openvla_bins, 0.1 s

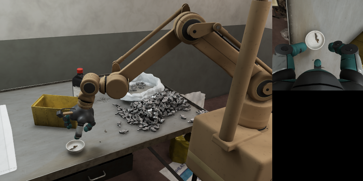R -242 164 982, -32 86 39, -17 -45 87, 61, tips 0 -41 116, 35 20 116, -35 20 116. Camera 680, 5 -90 -42

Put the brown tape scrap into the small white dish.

132 117 123 126 119 146 144 128 128 128 129 129 128 128 128 128
